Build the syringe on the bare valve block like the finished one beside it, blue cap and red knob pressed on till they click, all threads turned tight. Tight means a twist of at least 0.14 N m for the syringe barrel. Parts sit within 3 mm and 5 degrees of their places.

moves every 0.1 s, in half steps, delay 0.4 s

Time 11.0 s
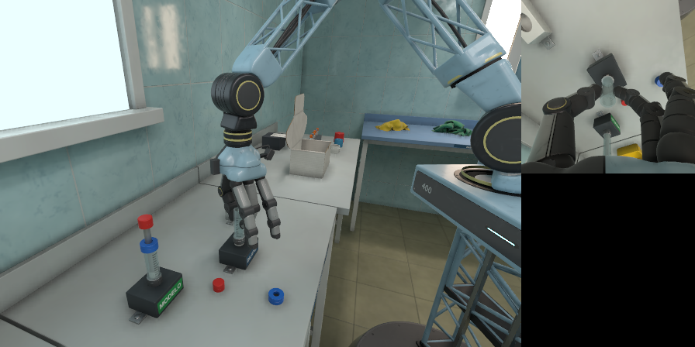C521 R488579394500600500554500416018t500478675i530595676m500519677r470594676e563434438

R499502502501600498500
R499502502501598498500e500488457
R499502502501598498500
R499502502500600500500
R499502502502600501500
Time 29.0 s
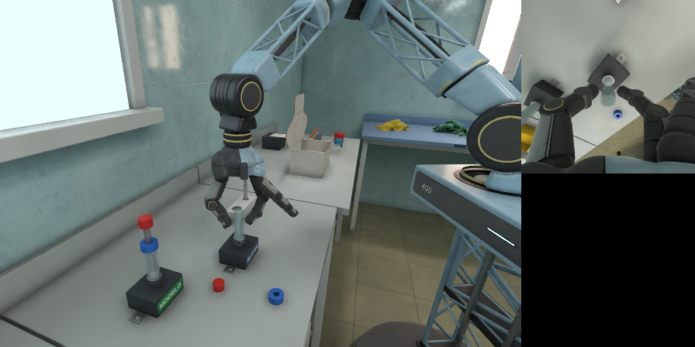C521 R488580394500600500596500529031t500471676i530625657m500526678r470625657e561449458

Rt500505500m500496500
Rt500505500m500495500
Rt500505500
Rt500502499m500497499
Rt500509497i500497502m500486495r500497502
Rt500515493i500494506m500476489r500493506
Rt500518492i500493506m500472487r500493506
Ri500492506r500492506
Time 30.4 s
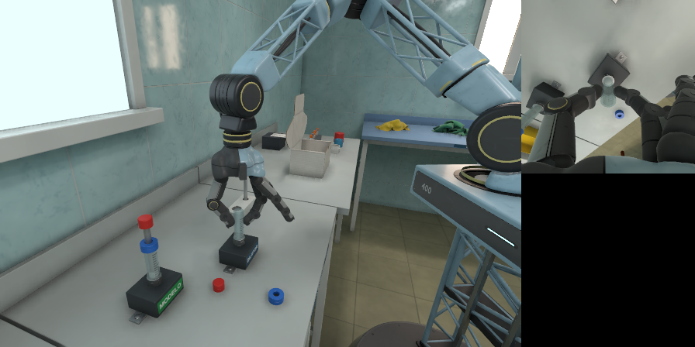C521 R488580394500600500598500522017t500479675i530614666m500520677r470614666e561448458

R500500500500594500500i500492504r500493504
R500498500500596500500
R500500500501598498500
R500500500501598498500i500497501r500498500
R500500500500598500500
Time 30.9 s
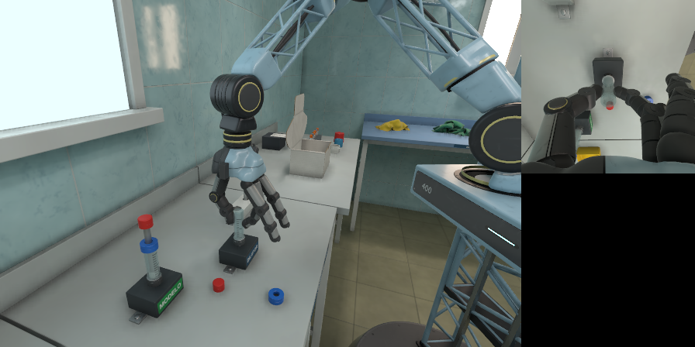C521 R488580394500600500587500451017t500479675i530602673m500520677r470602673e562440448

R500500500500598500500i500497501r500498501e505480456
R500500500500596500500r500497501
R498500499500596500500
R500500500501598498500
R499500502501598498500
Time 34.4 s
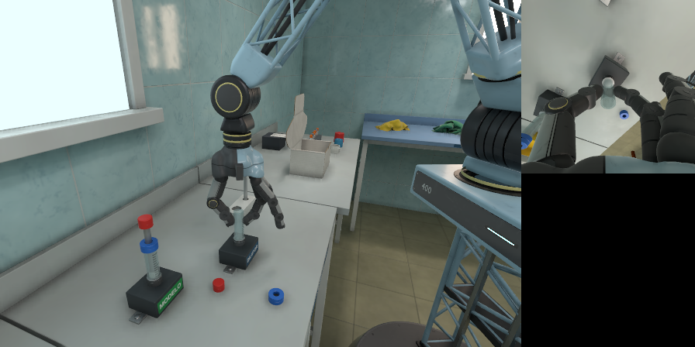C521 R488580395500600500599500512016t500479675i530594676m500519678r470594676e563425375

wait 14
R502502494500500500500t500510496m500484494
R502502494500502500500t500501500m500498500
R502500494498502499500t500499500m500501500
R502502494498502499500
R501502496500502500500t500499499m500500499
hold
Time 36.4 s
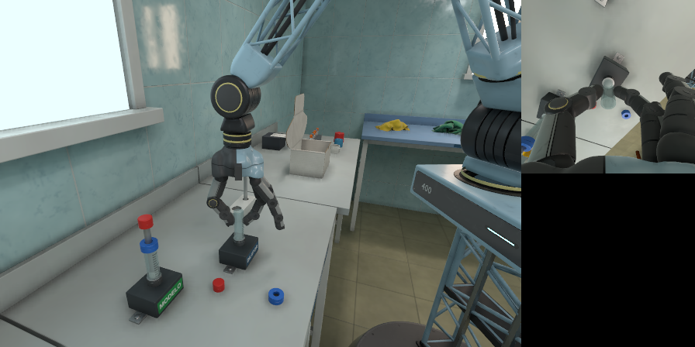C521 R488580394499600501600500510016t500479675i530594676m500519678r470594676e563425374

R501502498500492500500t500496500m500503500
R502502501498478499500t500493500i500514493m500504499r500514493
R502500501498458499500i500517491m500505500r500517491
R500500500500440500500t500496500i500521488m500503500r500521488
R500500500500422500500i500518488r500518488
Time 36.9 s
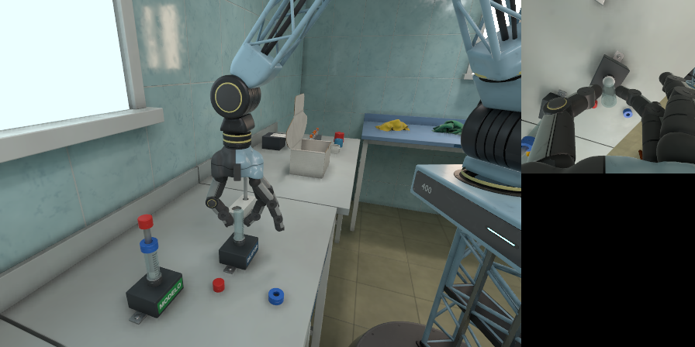C521 R488580394499600500600501507022t500477675i530594676m500523678r470594676e563425374

R500500500500412500500i500513490r500514490
R500500500500418500500i500508493r500508493
R501500498500430500500
R501500498500450500500r500503497
R500498500500470500500i500502499r500503497
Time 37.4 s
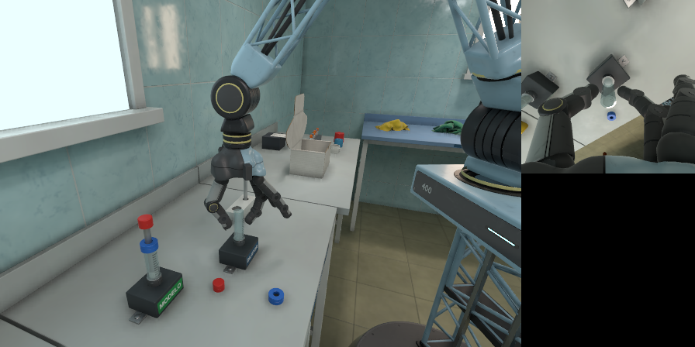C521 R488580394500600500587500550032t500471675i530616664m500527678r470616664e563425379

R500498500500486500500r500503497
R500500500r500503497
Rr500503497
Rr500503497
Rt500501500m500499500r500506495
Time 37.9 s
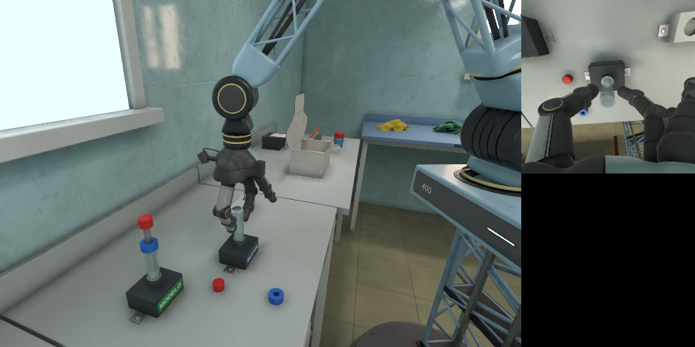C521 R488580394500600501546500589032t500471675i530624657m500527678r470620661e563424385

Rt500504500m500496500
hold
Rm500496500
Rt500504500m500496500
Rm500496500
Rt500504500m500496500
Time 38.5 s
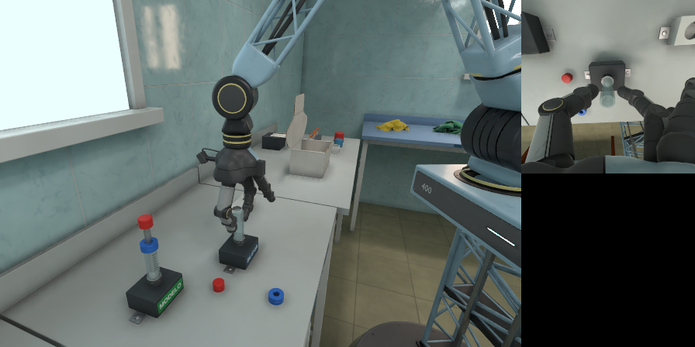C521 R488580394500600500545500589031t500472675i530625657m500526678r470621660e563424385

Rt500498500m500496500
Rt500503499i500499501m500495498
Rt500510497i500495504m500484494r500497503
Rt500518494i500493506m500475489r500493506
Rt500519493i500493506m500474488r500490508
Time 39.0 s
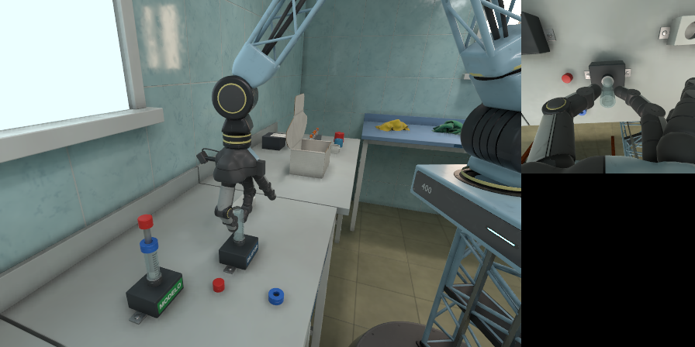C521 R488580394500600500545500589021t500475676i530625657m500520678r470624658e563424385

R500500500500502500500t500519493i500492506m500473488
R500500500500512500500i500492506r500492506
R502498501500522500500i500492506r500492505
R502498501500536500500i500492505r500492505
R500500500500548500500t500516493i500492505m500475489r500492505e499502490
R500500500500554500500t500518493i500493504m500473488r500492505
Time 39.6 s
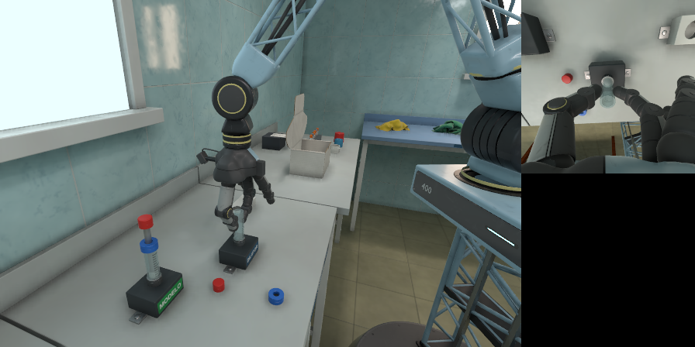C521 R488580394500600500546500589017t500478675i530615665m500519677r470615665e563424385

R500498500500554500500i500493504r500492504
R502498497500554500500i500494503r500495502
R502498497500556500500i500495503r500497501
R502500497500556500500i500496502r500496502
R503500495500552500500
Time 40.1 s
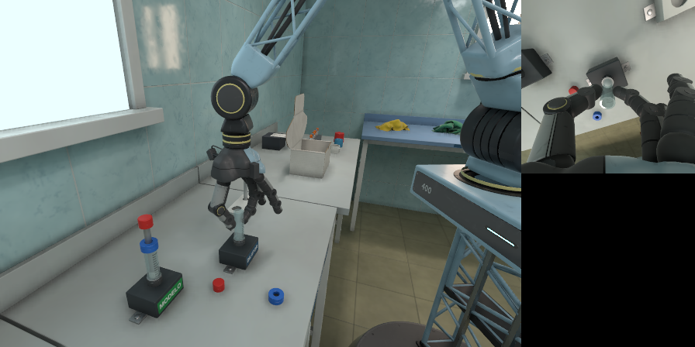C521 R488580394500600500577500564017t500478675i530604672m500518677r470603673e563424382

R503498492500542500500
R501500491500532500500
R500500493500518500500i500498500r500499500
hold
hold
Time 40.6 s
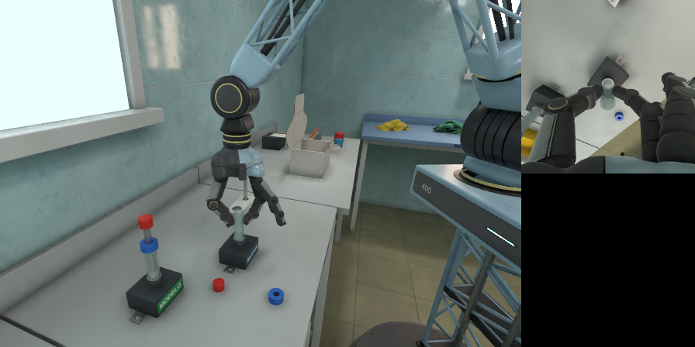C521 R488580395500600501598500521015t500479675i530598675m500518677r470596676e563425376

R499500490497502501500t500512495i500499500m500480491
Rt500504499i500501500m500493498
R500498488500502500500t500499500m500500501
R500500488500504500500i500501500m500501500
R501500491t500499499
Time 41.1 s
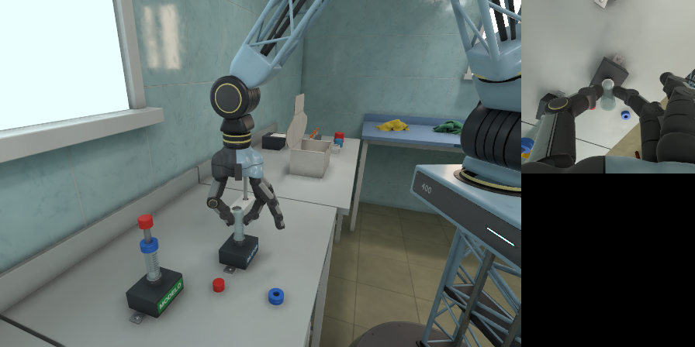C521 R488580395500600501599500510015t500480675i530595676m500518677r470595676e562426374

R501500498500504500500m500499499
R500492500500502500500t500498500m500500499
R500482500t500493500i500509495m500505499r500510495
R500464500t500492500i500517490m500507499r500517491
R501452503500498500500t500494501i500517490r500517491
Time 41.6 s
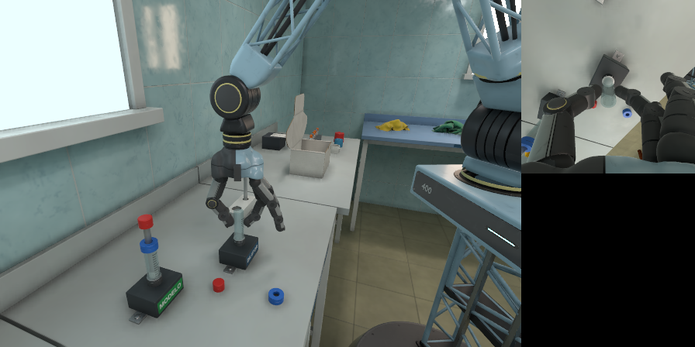C521 R488580394500600500600500507021t500477675i530596676m500522678r470595676e563425373

R500444512t500498500i500516490m500503500r500516489
R500446529500498500500i500512491r500514489
R499456559499496497500i500510492r500511491
R500470584499494497500r500508494
R499484597499494497500
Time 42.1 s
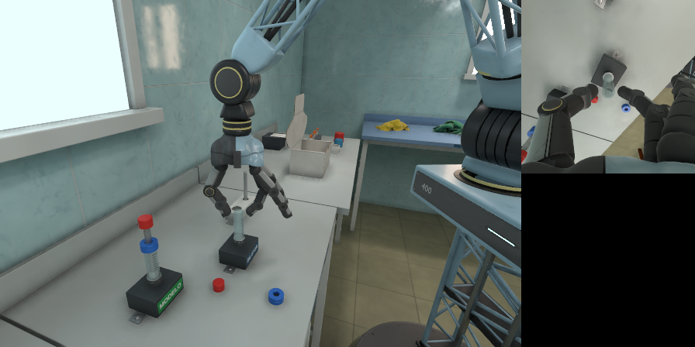C521 R488572394500600500600500507034t500470676i530612667m500528677r470611668e567423374

R500490603499494497500
R500494603502494497500t500500501i500501499e480506545
R500494603502496497500e482508543
R500494603501494498500
R500496603501494498500
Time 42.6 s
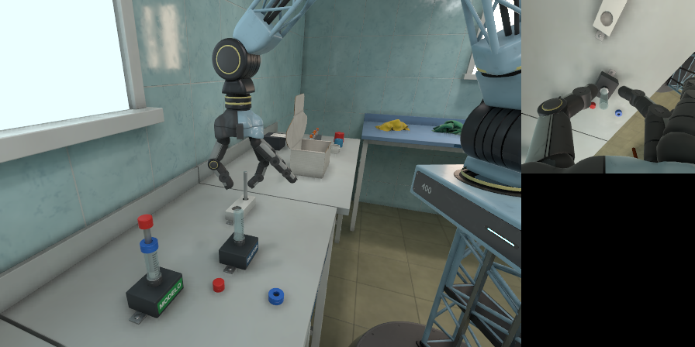C521 R488563413501600500599499512034t500470675i530624658m500528677r470625657e570420381

R500502603501494498500
R500512598501496498500
R501536582502496497500
R501554565501496498500
R501558539
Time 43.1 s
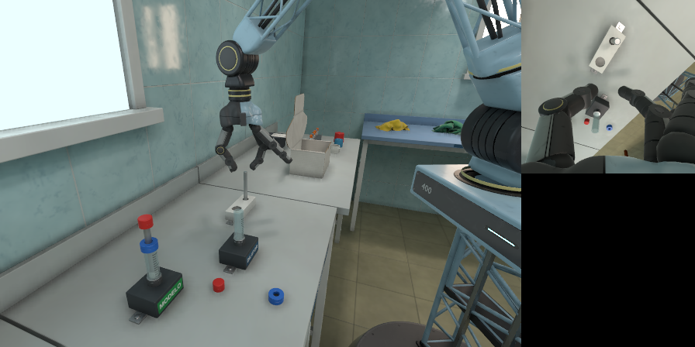C521 R488561441504600501598496517034t500470676i530624657m500528677r470624657e565422392

R501548520502498501500
R501534506
R500524500
R500518500500500500500
R500514500
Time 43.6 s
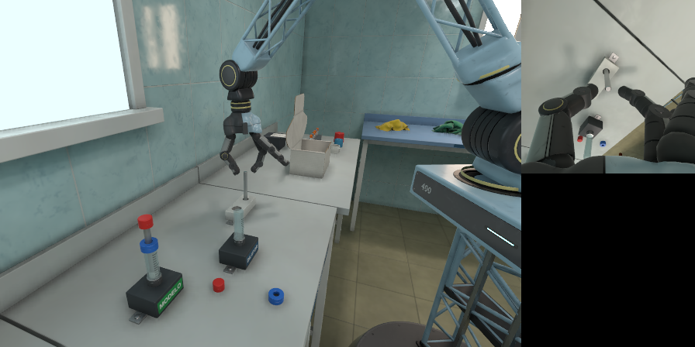C521 R489573459506600501598494520034t500470676i530624657m500528677r470624657e555430402

R500508500
hold
R500500500
hold
hold
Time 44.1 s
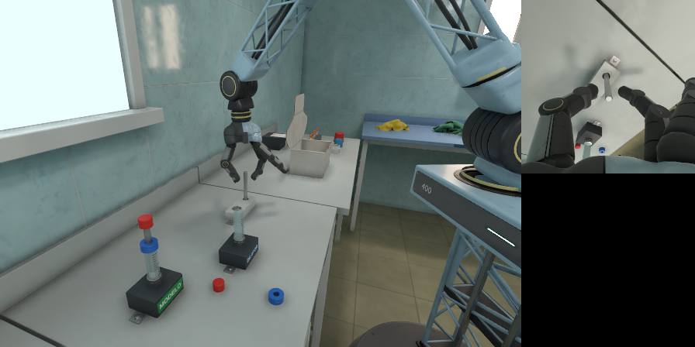C521 R488578459506600501598494521034t500470676i530624657m500528677r470624657e551433403

hold
Rt500503500m500500501
Rt500506500m500496501
hold
Rt500506500m500495500
Rt500506500m500494500
Rt500506500m500494500
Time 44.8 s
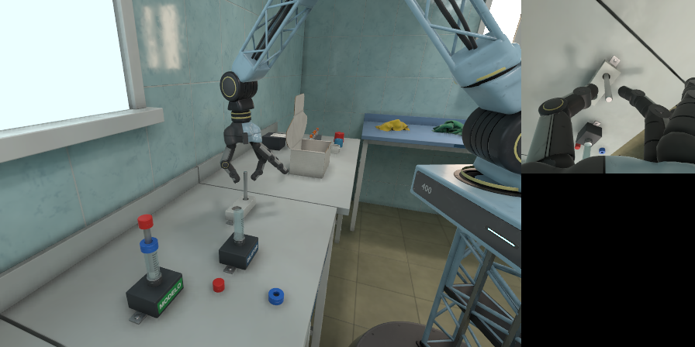C521 R488579459506600501598494521034t500471676i530624657m500528678r470624657e551433404

Rt500506500m500495500
Rt500506500m500494500
Rt500506500m500494500
Rt500506500m500494500
Rt500501499m500498499
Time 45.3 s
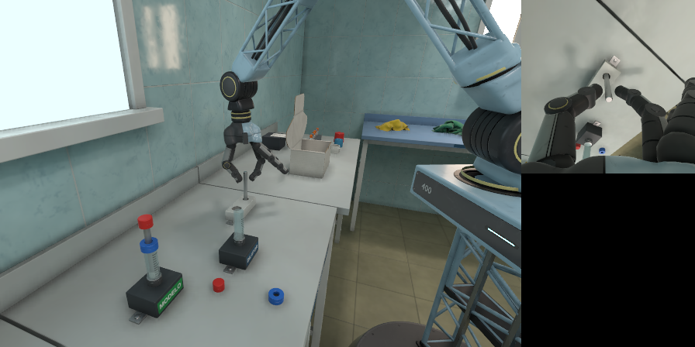C521 R488579459506600501598494521019t500479676i530624657m500521678r470624657e551433404

Rt500504498i500498502m500493497r500499501
Rt500507497i500493506m500488495r500495504
Rt500509496m500486494r500491507
R500498500i500492506r500492507
R500488500t500509496i500492506r500492506
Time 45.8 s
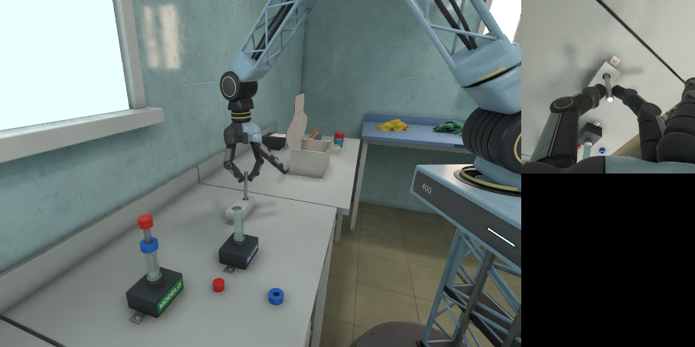C521 R488579459506600501598494521008t500485677i530624657m500516679r470624657e551433403

R500474500i500492506m500486495r500492506
R501458498i500492505r500492505
R501448491i500492505r500492505
R500440467i500492505r500492505
R500436438i500492505r500492505
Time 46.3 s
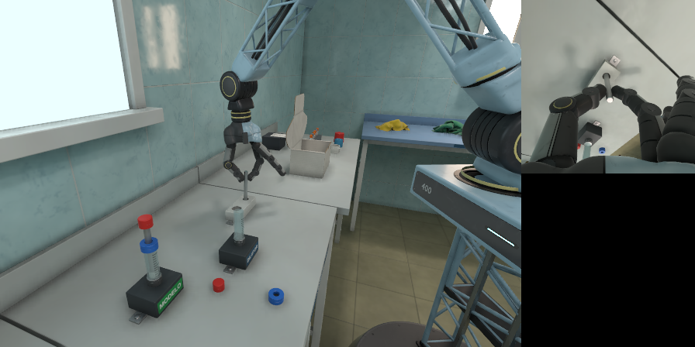C521 R488578459506600501598494521006t500485676i530615664m500515678r470616665e552433403

R499442413i500492505e548466460
R500452402e545468460
R500460397e542474458
R498460396e541478460
R500462395e540480464
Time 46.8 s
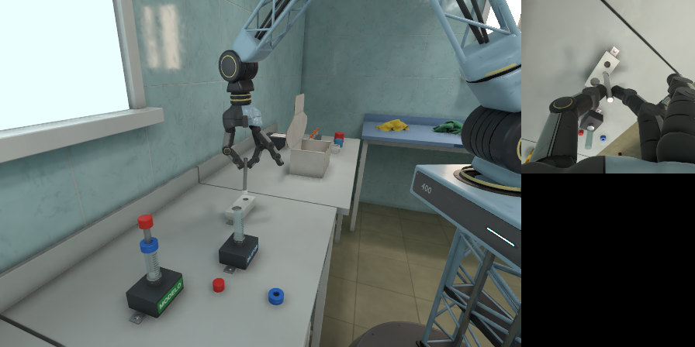C521 R488564452505600501598495521006t500485676i530604672m500515678r470603673e560426398

R498460396
R498462396
R500464395
R500468402
R499476413
